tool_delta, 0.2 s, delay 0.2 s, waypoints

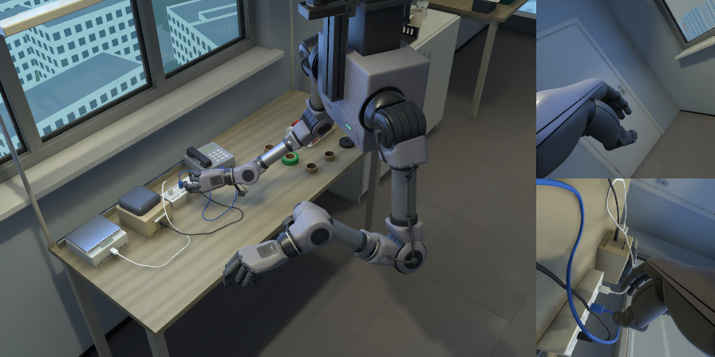R -330 1240 1559, -77 28 57, -62 -15 -77, 39, tips 15 20 124, 23 74 125, 5 74 125, -11 40 66, -27 38 60. L -111 977 847, -48 86 -18, 80 51 31, 29, tips 15 -25 124, 22 -69 125, 5 -69 125, -11 -40 66, -27 -38 59. Base. Camera 1339, -3 62 78, 100 4 0

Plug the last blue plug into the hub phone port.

R471498453516520546502t500499500i500501500m500501500r500500499l500500499 L500500500500500500499t500500500i500500500m500500500r500500500l500500500 B500501500
